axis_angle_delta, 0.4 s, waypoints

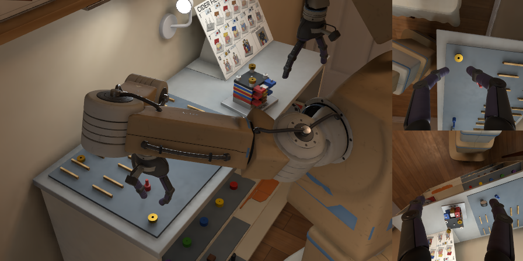R 387 -133 267, 0 0 -100, 0 100 0, 126, tips 0 -74 146, 0 74 147. L 328 401 94, 0 0 -100, 84 54 0, 34, tips 0 26 146, 0 -25 147. Base. Camera -335 702 871, 66 -43 -62, -54 -84 0

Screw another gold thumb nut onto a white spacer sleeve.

right position: 0.0 0.0 0.0; rotation: 0.60 -0.66 -0.45 0.1
left position: 0.0 0.5 -7.1; gripper: 3.4; thumb: 0.0 0.0 0.0; index: 0.0 0.0 0.0
base: 0.0 0.0 0.0
